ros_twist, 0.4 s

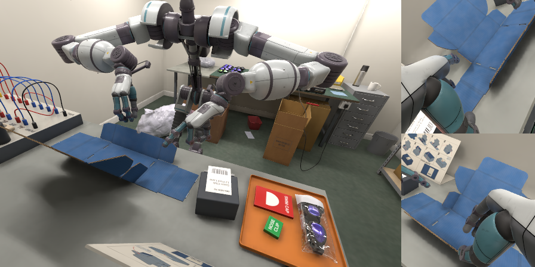R 558 -33 142, 8 29 -95, 97 21 15, 27, tips 22 33 153, 30 79 154, 6 82 154. L 569 256 99, 6 2 -100, -86 52 -4, 70, tips 24 -26 133, 38 -177 120, 8 -55 93. Base. Camera 1109 436 491, -82 -25 -51, -34 94 9

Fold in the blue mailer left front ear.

right_twist: {linear: {x: -0.023, y: 0.029, z: -0.068}, angular: {x: 0.03, y: -0.08, z: -0.54}}
right_gripper: {position: 0.031}
right_thumb: {thumb_x: -0.001, thumb_y: -0.002, thumb_z: 0.002}
right_index: {index_x: -0.001, index_y: 0.011, index_z: 0.002}
right_middle: {middle_x: 0.000, middle_y: 0.005, middle_z: 0.002}
left_twist: {linear: {x: 0.000, y: 0.000, z: 0.000}, angular: {x: 0.00, y: 0.00, z: 0.00}}
left_gripper: {position: 0.070}
left_thumb: {thumb_x: 0.000, thumb_y: 0.000, thumb_z: 0.000}
left_index: {index_x: 0.000, index_y: 0.000, index_z: 0.000}
left_middle: {middle_x: 0.000, middle_y: 0.000, middle_z: 0.000}
cmd_vel: {linear: {x: 0.000, y: 0.000}, angular: {z: 0.000}}
